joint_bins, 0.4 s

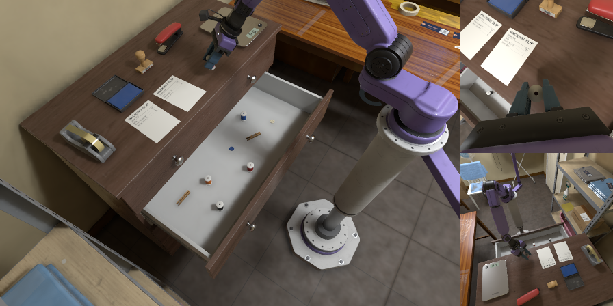R joints 54 -6 48 96 -114 -27 -106, 474 -416 400, 56 0 -83, 0 -100 0, 27. Camera 518 363 1067, -7 -52 -85, -98 17 -3

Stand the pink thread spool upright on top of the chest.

129 127 138 126 143 131 111 3
